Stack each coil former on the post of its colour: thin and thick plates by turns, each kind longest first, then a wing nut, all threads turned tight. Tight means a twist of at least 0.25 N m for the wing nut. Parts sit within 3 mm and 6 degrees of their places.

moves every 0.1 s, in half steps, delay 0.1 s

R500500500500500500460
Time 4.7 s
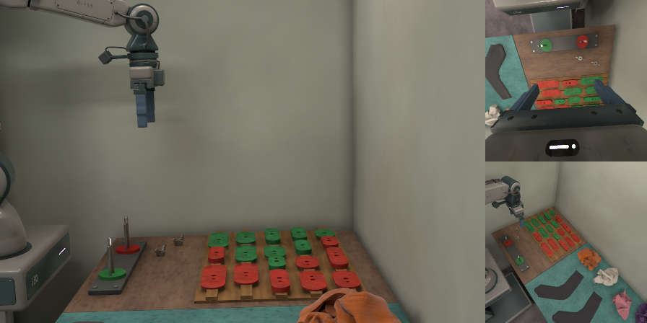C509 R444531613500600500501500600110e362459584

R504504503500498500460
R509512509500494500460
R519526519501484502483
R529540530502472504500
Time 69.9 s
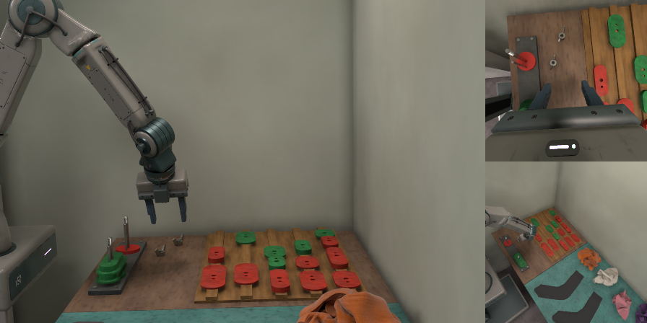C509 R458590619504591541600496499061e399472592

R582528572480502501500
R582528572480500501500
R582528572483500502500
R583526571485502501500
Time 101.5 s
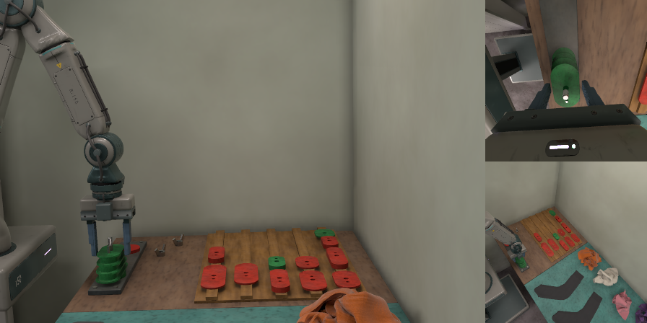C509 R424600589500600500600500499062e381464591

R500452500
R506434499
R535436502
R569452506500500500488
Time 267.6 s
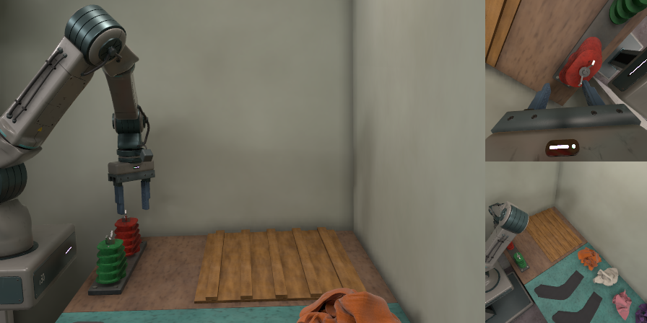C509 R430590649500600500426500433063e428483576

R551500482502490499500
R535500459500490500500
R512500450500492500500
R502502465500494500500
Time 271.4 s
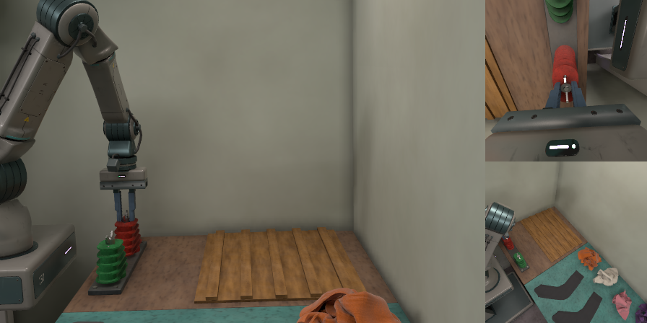C509 R424594636500600500401500510020e411471578

R503500501500566500500
R503500501500566500500
R503500501500566500500
R503500501500568500500
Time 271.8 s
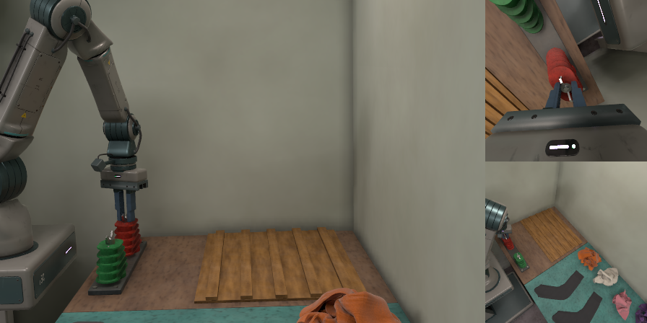C509 R425594637500600500416500554020e407469582

R502500499500566500500
R501500497500566500500
R502500499500566500500
R502500499500564500500
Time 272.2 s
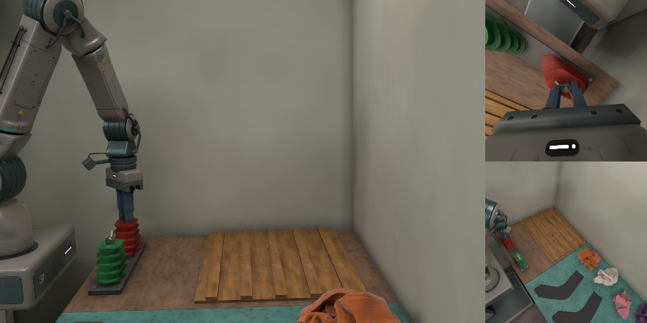C509 R425594637500600500448500585020e402467586

R502500499500552500500
R502500499500538500500
R500500500500486500500
hold
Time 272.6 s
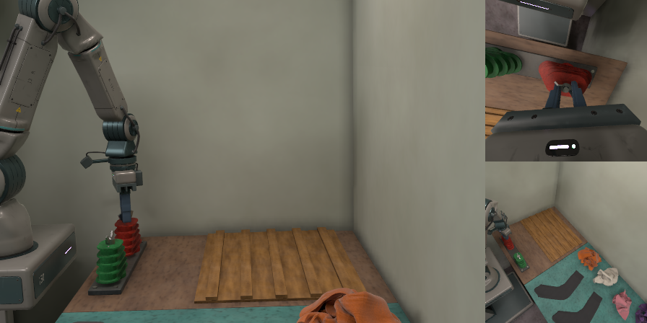C509 R424594637501600500472500596020e400466588

hold
R500500500
hold
R500500500500500500500
R500500500501506502500
R500500500501510502500
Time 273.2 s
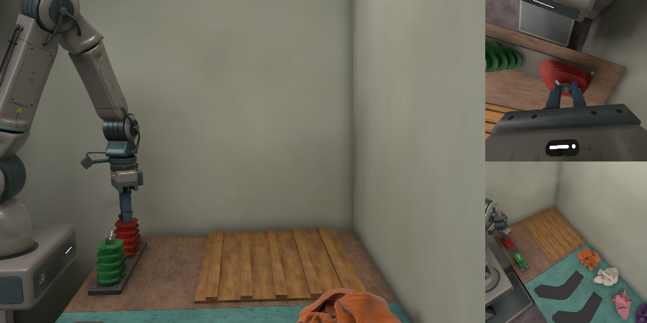C509 R425594637501600500464500593020e401466587

R500500500501512502500
R500500500500514500500
R500500500500514500500
R500500500500514500500
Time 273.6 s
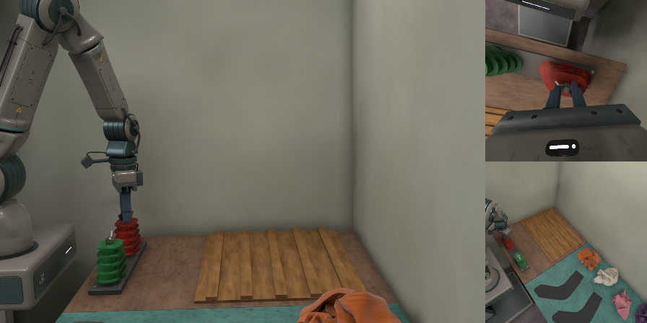C509 R424594637500600500470500595020e400466588

R500500500500498500500
hold
hold
hold
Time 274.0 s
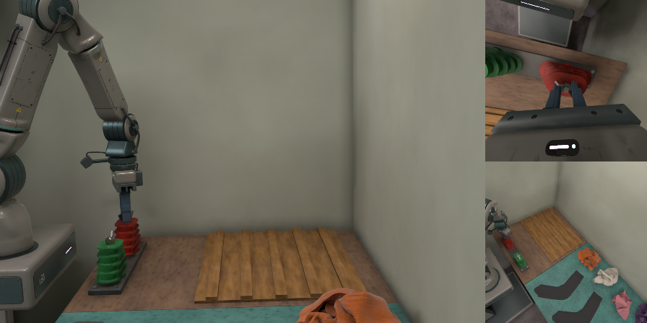C509 R424594637500600500470500595020e400466588

hold
R500500500500502500522
hold
hold
hold
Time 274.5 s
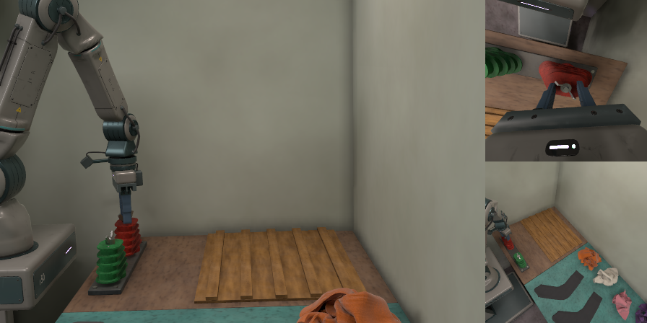C509 R424594637500600500470501596042e400466588

R500498500
R500488500
R500472500501500502518
R503448501
R506428499
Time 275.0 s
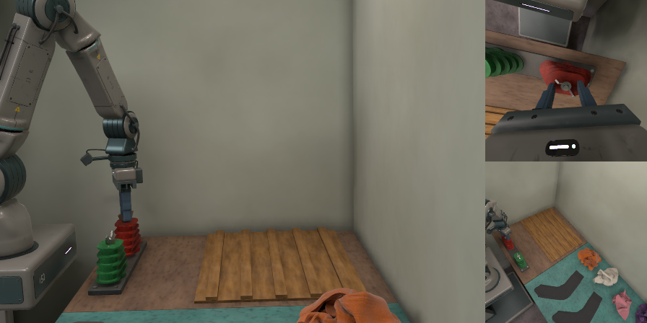C509 R424590637500600500471500596060e395464586

R516416500
R530414500502500499500
R545422499
R552434500
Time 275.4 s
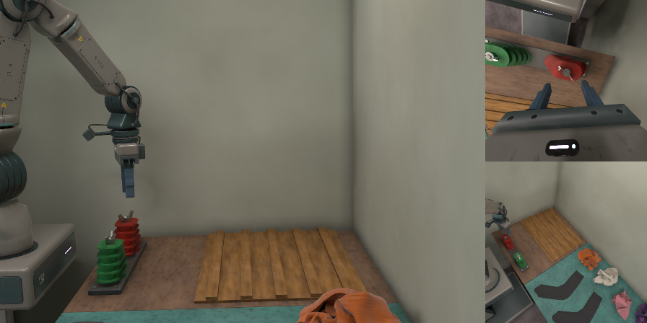C509 R429573637500600501471500596060e380460586

R545454499
R531472499
R513486500
hold
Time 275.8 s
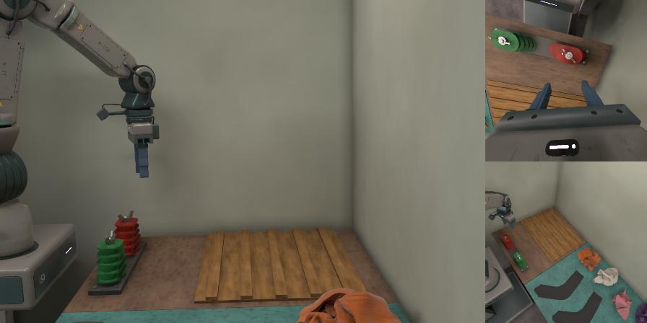C509 R437564636500600501471499596060e381460585

hold
hold
hold
hold
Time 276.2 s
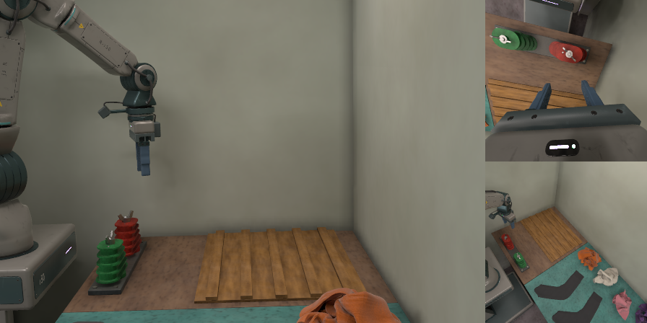C509 R437564636500600500471500596060e381460585

hold
hold
hold
hold
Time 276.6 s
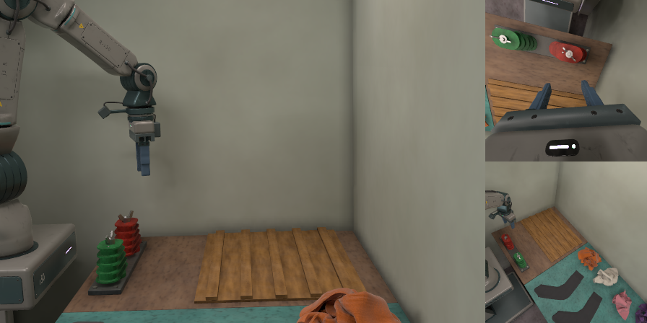C509 R437564636500600500471500596060e381460585

done
